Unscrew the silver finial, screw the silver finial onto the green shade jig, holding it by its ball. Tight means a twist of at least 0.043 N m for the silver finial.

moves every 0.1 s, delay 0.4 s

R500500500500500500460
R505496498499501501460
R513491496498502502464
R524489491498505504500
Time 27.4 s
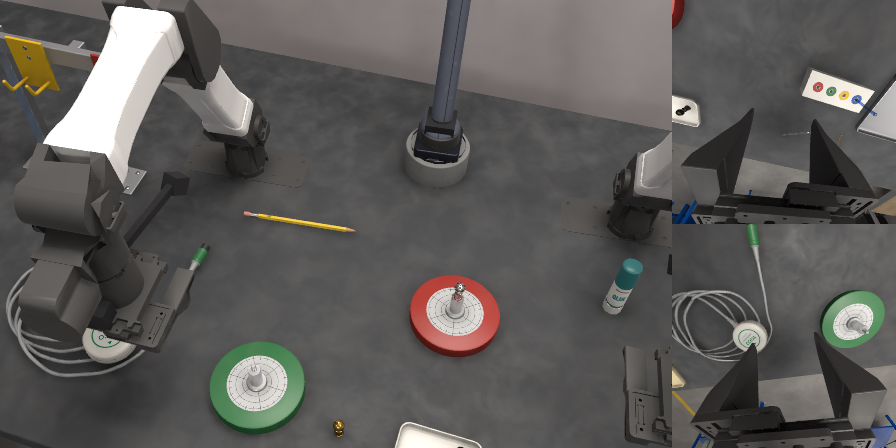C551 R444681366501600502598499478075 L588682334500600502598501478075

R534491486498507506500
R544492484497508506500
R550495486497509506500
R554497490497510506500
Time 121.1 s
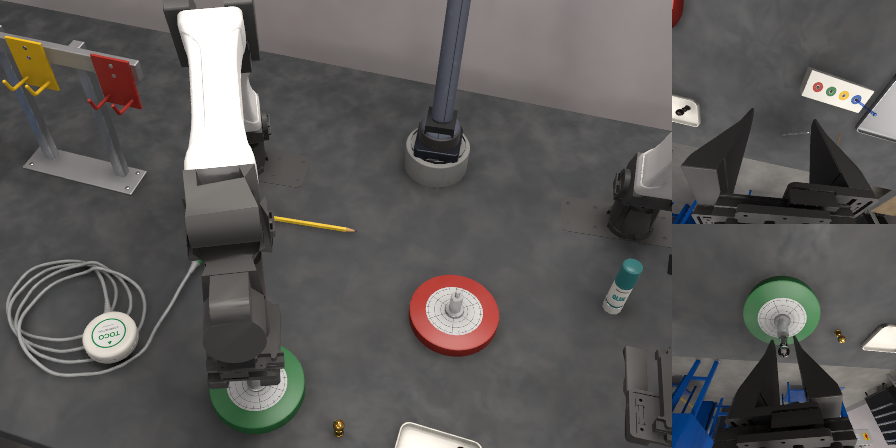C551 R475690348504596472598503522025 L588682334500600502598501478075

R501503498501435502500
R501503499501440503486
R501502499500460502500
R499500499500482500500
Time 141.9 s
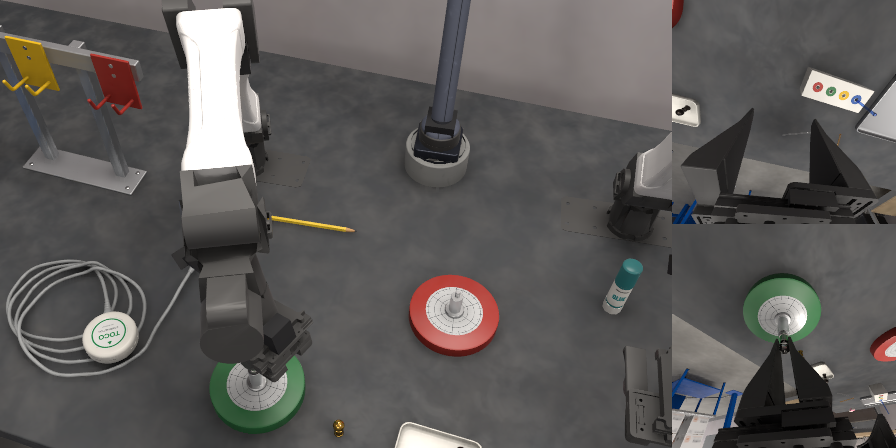C551 R475690348517596476567506574013 L588682334500600502598501478075

R502503503501565497500
R503503502502565497500
R503503502502564497500
R503502502501563496500
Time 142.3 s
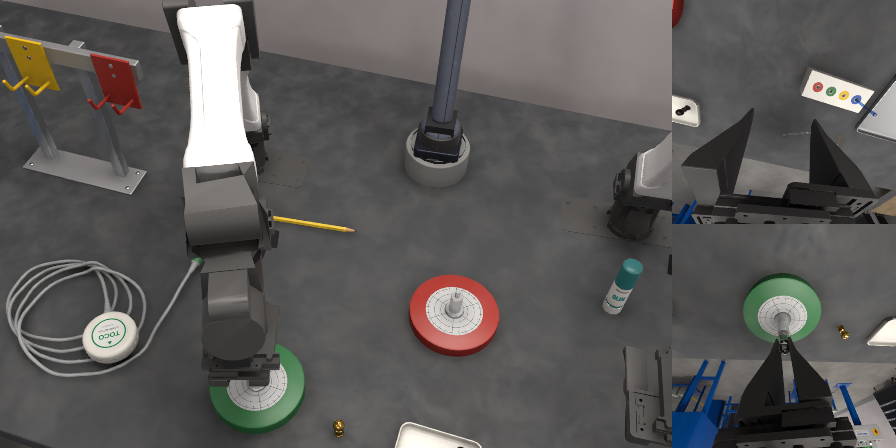C551 R475690348497595470600501494013 L588682334500600502598501478075

R503502501501564496500
R502502501502561496500
R501501500502541497500
R502501500501515498512
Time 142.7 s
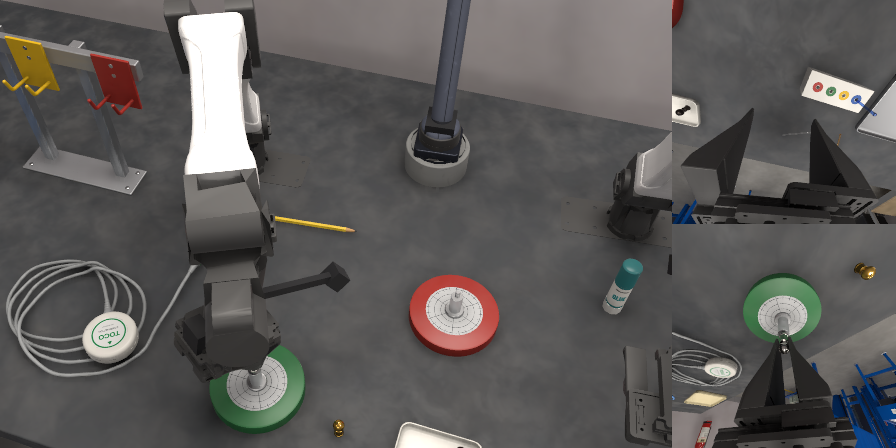C551 R475690348479596482558497419013 L588682334500600502598501478075

R502500501500481500500
R502499501499454502500
R499498502499439503500
R497496502499435503500
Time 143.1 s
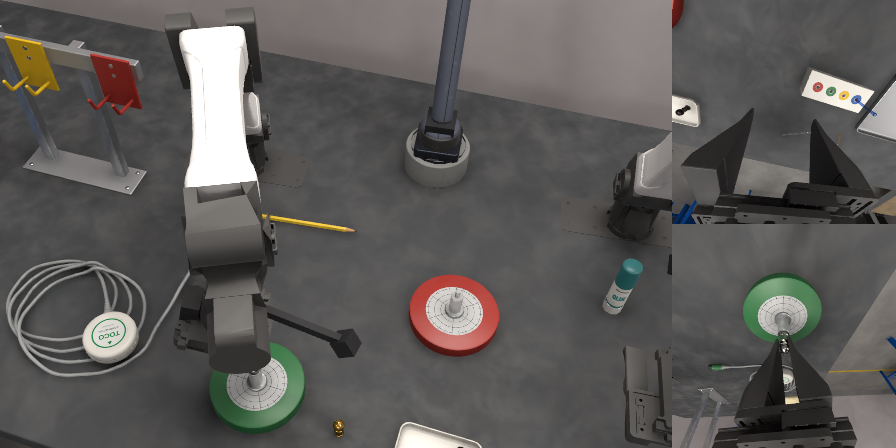C551 R475690349475597498494497400015 L588682334500600502598501478075

R498494500498435503500
R499495500498435503500
R499496499498434503500
R499498499499435503500
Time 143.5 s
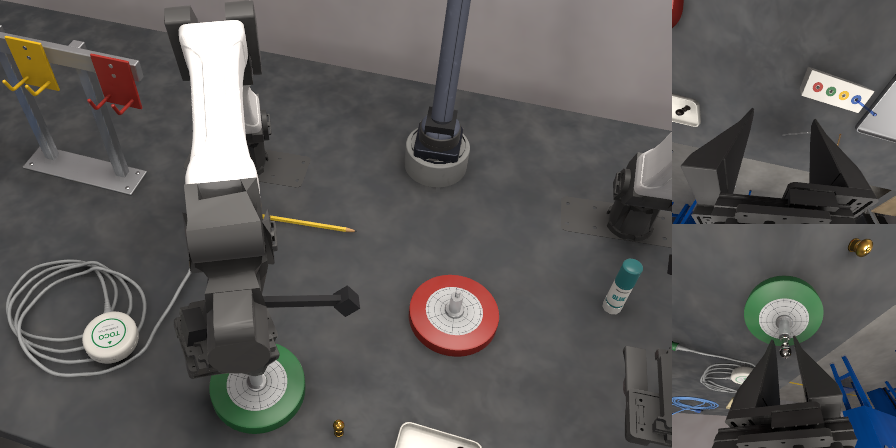C551 R475691349479596484553498415025 L588682334500600502598501478075

R499499498499435503500
R498500498500435503500
R498499498499435503500
R499499498499436503500
